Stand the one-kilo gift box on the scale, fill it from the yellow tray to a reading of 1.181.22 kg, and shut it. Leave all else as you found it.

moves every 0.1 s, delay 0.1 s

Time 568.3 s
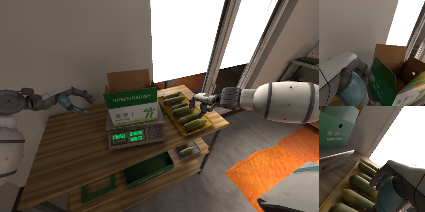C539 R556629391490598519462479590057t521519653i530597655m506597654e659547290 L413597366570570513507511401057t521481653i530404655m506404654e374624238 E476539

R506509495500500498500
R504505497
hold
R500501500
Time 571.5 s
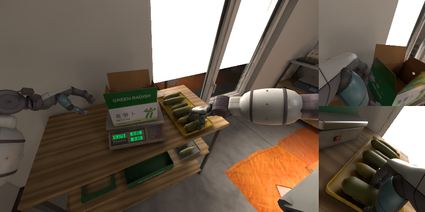C539 R560654387502600496461504592052t521523653i530595655m506595655e653551301 L413597367570570513507511401057t521481653i530404655m506404654e374625238 E476539

Rt500510500
Rt500510500
Rt500510500i500499500m500499500
Rt500501500
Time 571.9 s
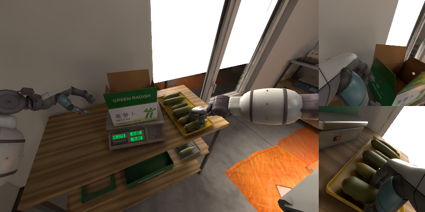C539 R560654387502600496461505592045t521531654i530596655m506596655e653551302 L413597367570570513507511401057t521481653i530404655m506404654e374625238 E476539

Rt500505498i500493499m500495499
Rt501511496i500488498m500493498
Rt502517495i500486498m500492498
hold
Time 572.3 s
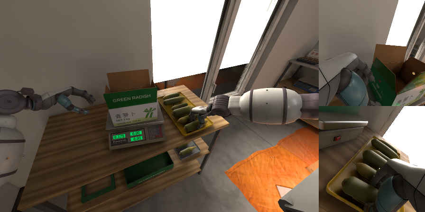C539 R560654387502600495461505592043t521532653i530594654m506595654e653551301 L413597366570570513507511401057t521481653i530404655m506404654e374625238 E476539

Ri499488498
hold
hold
R501497499
R501490499
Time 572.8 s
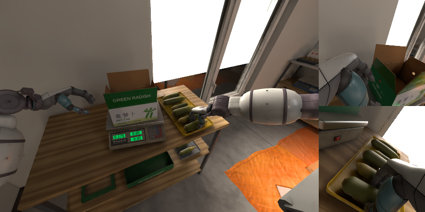C539 R560654387502600496461505592042t522532653i529594654m506595654e653551301 L413597366570570513507511401057t521481653i530404655m506404654e374625238 E476539

R500478500
R498467501
R495460501499500500500
R491458502
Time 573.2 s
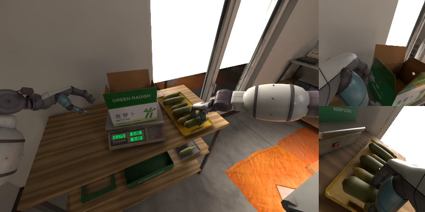C539 R559642387502600495461505592042t522532653i529594654m506594654e654549298 L413597366570570513507511401057t521481653i530404655m506404654e374625238 E476539

R484455505498501499500
R478454507497501499500
R474453508496501499500
R473452508496501499500e485491523
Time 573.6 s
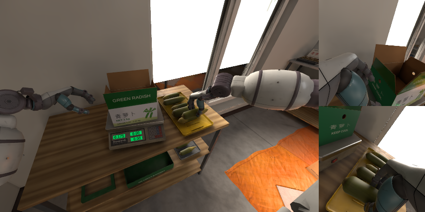C539 R551623389503600491462509592042t522532653i529594654m506594654e652547303 L413597366570570513507511401057t521481653i530404655m506404654e374625238 E476539

R473452508496501499500
R473451508497501499500t500516496i500488498
R473454507497501498500
R473453507497502498500
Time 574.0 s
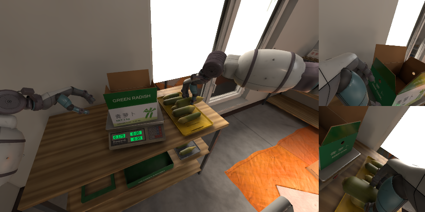C539 R540604392505599486464514592042t522532653i529594654m506594654e644543313 L413597367570570513507511401057t521481653i530404655m506404654e374625238 E476539

R473452508496502499500e476486527
R473453507496501499500e475482526
R471456506496501499500e473482526
R468461505496501498500e470484527
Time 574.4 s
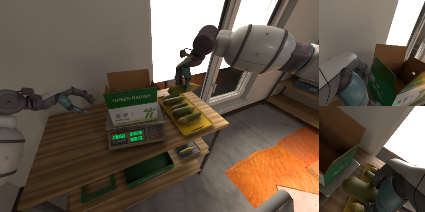C539 R528584395506598481466520592042t521532653i530594654m506594654e634537324 L413597366570570513507511401057t521481653i530404655m506404654e374625238 E476539

R466467503496501498500e467483527
R463473502495502498500
R460477500495502498500
R457482498494502498500
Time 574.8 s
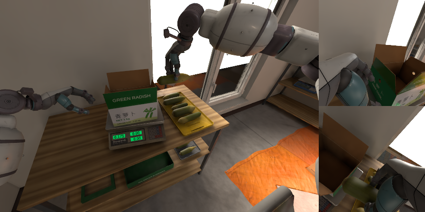C539 R513572396508596473469528591042t521532653i530594654m506594654e620530335 L413597366570570513507511401057t521481653i530404655m506404654e374624238 E476539

R454489496494502498500e457486524
R451494494493502498500e455487523
R449498493493502497500e452490522
R448504492493503497500e450494521
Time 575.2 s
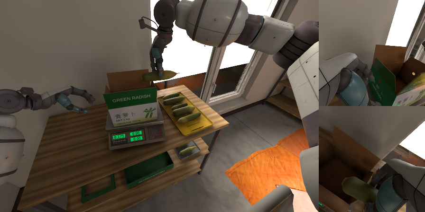C539 R493569394510592463473538588042t521532653i530594654m506594654e600525346 L413597367570570512507510401057t521481653i530404655m506404654e374625238 E476539

R447503492493503498500e450494518
R449505492493503498500e450496516
R455505492494502498500e454498513
R461503493495502499500e461497509
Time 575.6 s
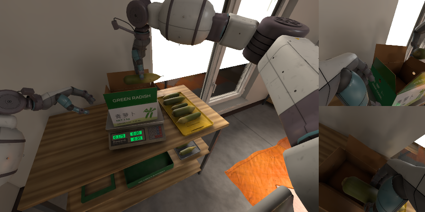C539 R472571390512588453478548585042t521532653i530594654m506594654e580523353 L413597366570570512507511401057t521481653i530404655m506404654e374625238 E476539

R469501494496502499500
R476501495497501499500
R484501497498500500500
R490501499499500500500
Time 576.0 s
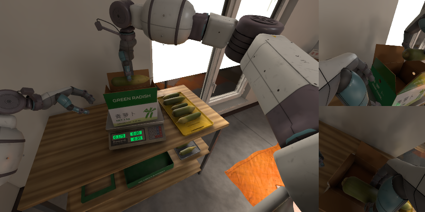C539 R461571388512585449480553583042t521532653i530594654m506594654e568523355 L413597367570570513507511401057t521481653i530404655m506404654e374625238 E476539

hold
R499499500500501500500
hold
hold
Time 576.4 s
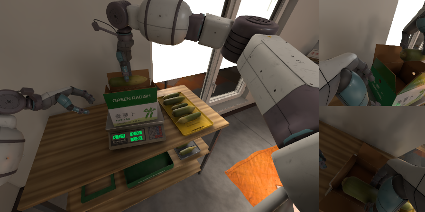C539 R460572388512585448481553582042t521532653i530594654m506594654e567523355 L413597366570570513507511401057t521481653i530404655m506404654e374625238 E476539

R500505500
R500513500
R501525500
R501535500
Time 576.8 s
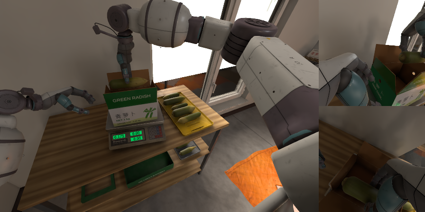C539 R460577388512585448481553583042t521532653i530594654m506594654e568526356 L413597367570570513507511401057t521481653i530404655m506404654e374625238 E476539

R501543500499499500500e503518502
R500545500e502517502
R500545499e502519502
R500546499e503521501
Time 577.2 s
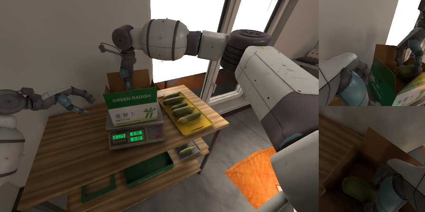C539 R460596387513584448480554582042t521532653i530594654m506594654e568534357 L413597366570570513507511401057t521481653i530404655m506404654e374625238 E476539

R501546499501500500500e501521501
R501545500e501520501
R501543499e500520501
R500537500e499517500
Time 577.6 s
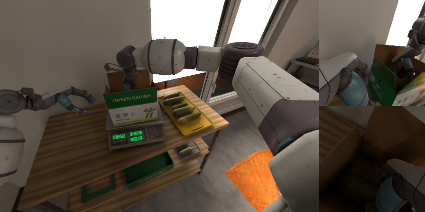C539 R460615387513584448480554582042t521532653i530594654m506594654e568543357 L413597366570570512507510401057t521481653i530404655m506404654e374625238 E476539

R500526500e499512500
R500520499e499509500
R500514499
R500505501
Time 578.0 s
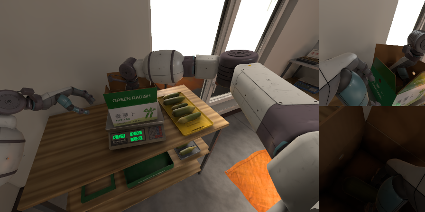C539 R460625387513585448480553582042t521532653i530594654m506594654e568547357 L413597366570570513507511401057t521481653i530404655m506404654e374625238 E476539

R500502500
hold
hold
R500500500
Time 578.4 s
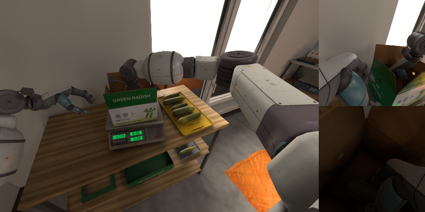C539 R460626387512585448480553582042t521532653i530594654m506594654e568548357 L413597367570570513507511401057t521481653i530404655m506404654e374625238 E476539

R500501500t500512497i500491499m500495499
Rt500504500i500497500m500498500
Rt501500500i500501500m500501500
Rt501500500
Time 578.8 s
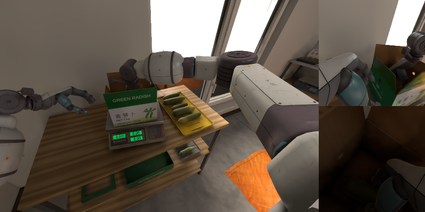C539 R460626387512585448480553582044t521530653i530594654m506595654e568548357 L413597367570570513507511401057t521481653i530404655m506404654e374625238 E476539

Ri500502500m500501500
Rt500500499i500502500m500501500
Rt500498500i500505500m500504500
Rt500492500i500508500m500507500
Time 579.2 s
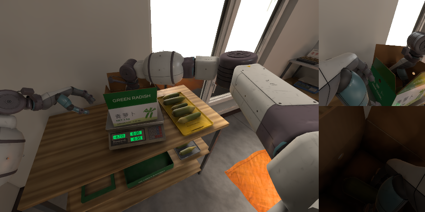C539 R460626387512585448480553582047t521528653i530594654m506596654e568548357 L413597367570570513507511401057t521481653i530404655m506404654e374625238 E476539

Rt500489500i500509500m500507500
Rt500492500i500509500m500507500
R500501501i500508500
R500497502i501508501
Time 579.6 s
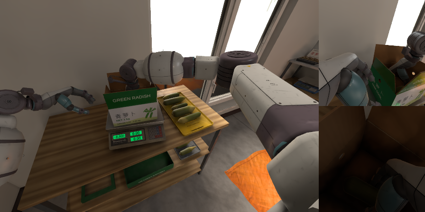C539 R460625387512585449480553582061t521519653i529599654m506601654e568548358 L413597367570570513507511401057t521481653i530404655m506404654e374625239 E476539

R500490503i501508501m501504501
R499477504m501500501
R499463503i500498500m500496500e499482500
R499452502i499494500m500495500e500476499
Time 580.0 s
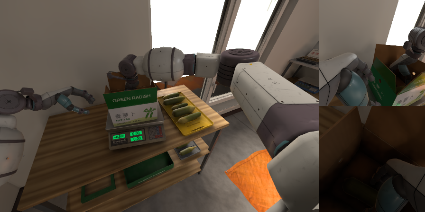C539 R460616388512585448480553582066t521519653i530606655m506603655e568544357 L413597366570570513507511401057t521481653i530404655m506404654e374625238 E476539

R500447500i499493500m500495500e500475499
R500445501i500495500m500496500e500475499
R501446501500499500500i500496500e500475498
R505449503501499500500e504477497
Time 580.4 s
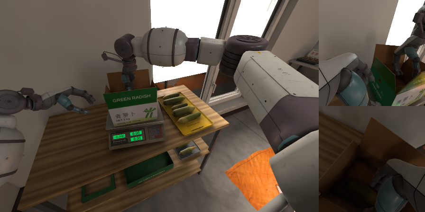C539 R460594389512585449479553582059t521518653i530598655m506597655e569533357 L413597366570570513507511401057t521481653i530404655m506404654e374625238 E476539

R511454504503499501500e510479496
R519466506505500501500e519485495
R526471508507499502500e527488493
R533480511509499503500e538493490
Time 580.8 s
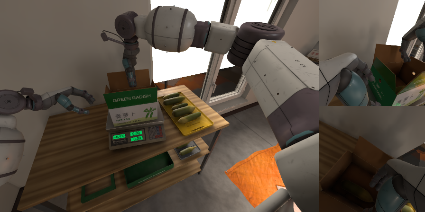C539 R467577391511589455478546586058t521519653i530597655m506597655e576526354 L413597366570570513507511401057t521481653i530404655m506404654e374625238 E476539

R540490513511499504500e545499488
R548498515513498504500e554505484
R552502516515498505500e558508480
R553505517516498505500e560512476
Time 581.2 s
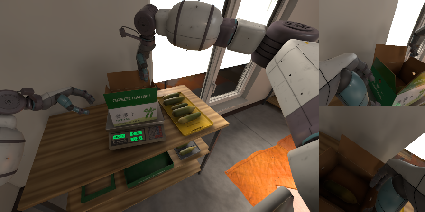C539 R486575398506596473473527592058t521519653i530597655m506597655e598527347 L413597367570570513507511401057t521481653i530404655m506404654e374625238 E476539

R552508517515498505500e556514474
R548511519514498504500e550515474
R543515521513499504500e543516475
R538521523512499504500e536517477
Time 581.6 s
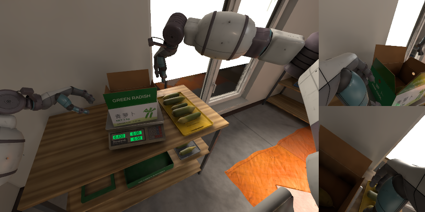C539 R506580407501600494470505595058t521519653i530597655m506597655e619533337 L413597366570570513507511401057t521481653i530404655m506404654e374625238 E476539

R534522525511499504500
R529528526510499503500
R525533528509499502500
R520537531508499502500
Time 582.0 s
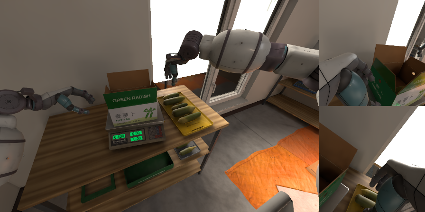C539 R519591418496600509468490594058t521519653i530597655m506597655e629540329 L413597367570570513507511401057t521481653i530404655m506404654e374625238 E476539

R516540533507499502500
R514543534507499502500e500512500
R513543534506500502500
R512542533506500503500
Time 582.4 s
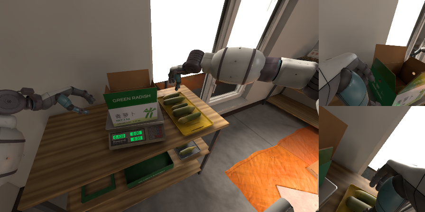C539 R525608433493598518467481592058t521519653i530597655m506597655e629546329 L413597367570570513507511401057t521481653i530404655m506404654e374625238 E476539

R511543532506500502500
R510539530506499502500
R508534527505499502500
R507528522504500502500e492510506
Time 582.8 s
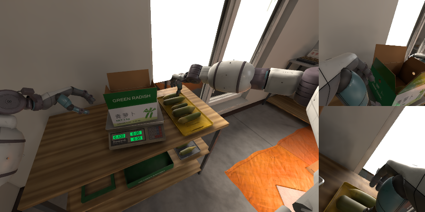C539 R530625445490596525467473590058t521519653i530597655m506597655e626553331 L413597367570570513507511401057t521481653i530404655m506404654e374625238 E476539

R504521516504500501500
R502513511
R502508507
hold
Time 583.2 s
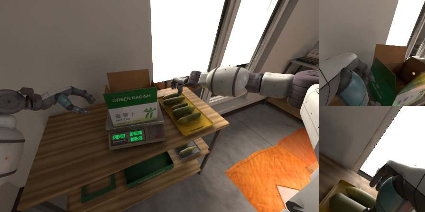C539 R532631451490595528467470589058t521519653i530597655m506597655e624555333 L413597366570570513507511401057t521481653i530404655m506404654e374625238 E476539

R500502501
hold
hold
R499505500
R499511501
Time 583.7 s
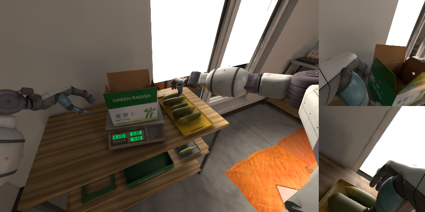C539 R532632451490595528467470589058t521519653i530597655m506597655e624556333 L413597366570570513507511401057t521481653i530404655m506404654e374625238 E476539

R499520502501499500500
R499527503
R499533502500499501500
R498531503500499501500
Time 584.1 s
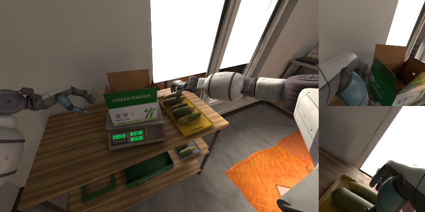C539 R531643452489595529466469589058t521519653i530597655m506597655e621561334 L413597366570570513507511401057t521481653i530404655m506404654e374625238 E476539

R498526504e491511504
R498521504501499500500e491508504
R498516503
R499513503
